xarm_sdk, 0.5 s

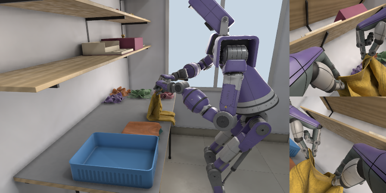R 459 -117 200, 54 40 -74, 60 44 67, 0, tips 14 38 126, 17 52 126, 6 45 63, -10 43 56. L 461 -7 200, 55 -38 -75, -62 42 -67, 0, tips 15 -37 126, 17 -53 126, 6 -45 62, -10 -43 55. Base. Camera 285 1160 569, 21 -93 -32, -98 -21 -3
right.set_servo_cartesian([459.2, -116.8, 200.4, 137.9, -0.2, 126.3])
right.set_gripper_position(0)
right.move_thumb(14.2, 38.5, 125.6)
right.move_index(17.3, 51.9, 125.8)
right.move_middle(6.0, 45.2, 62.8)
right.move_ring(-10.1, 43.0, 55.6)
left.set_servo_cartesian([461.5, -6.8, 200.0, -138.3, -0.4, -124.5])
left.set_gripper_position(0)
left.move_thumb(15.4, -37.2, 125.6)
left.move_index(16.8, -52.7, 126.0)
left.move_middle(6.3, -45.1, 62.4)
left.move_ring(-9.9, -42.8, 55.4)
base.move(0.0, 0.0, 0.0)

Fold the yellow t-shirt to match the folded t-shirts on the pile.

right.set_servo_cartesian([475.2, -91.3, 237.7, 137.9, -0.1, 132.1])
right.move_thumb(16.9, 63.0, 116.1)
right.move_index(20.1, 29.7, 115.7)
right.move_middle(6.0, 45.2, 62.7)
right.move_ring(-10.0, 42.2, 56.2)
left.set_servo_cartesian([479.7, -7.9, 234.4, -138.4, -0.3, -129.9])
left.move_thumb(17.1, -61.0, 115.9)
left.move_index(20.6, -29.4, 115.5)
left.move_middle(6.4, -45.2, 62.3)
left.move_ring(-9.9, -42.9, 55.3)
base.move(0.2, 0.0, 0.0)
